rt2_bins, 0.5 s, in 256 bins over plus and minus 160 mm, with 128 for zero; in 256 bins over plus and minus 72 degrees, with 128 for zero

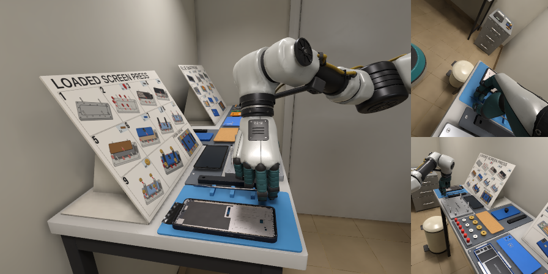R 447 -497 15, -18 -12 -98, 71 67 -21, 10, tips 15 34 124, 24 59 125, 6 59 125, -10 40 66, -21 39 60. Base. Camera 731 -256 240, -51 -80 -31, -83 55 -6

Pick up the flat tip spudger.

0 128 128 128 128 128 128 255 128 133 128 129 122 128 128 122 128 128 128 128 128 128 128 128 128 128
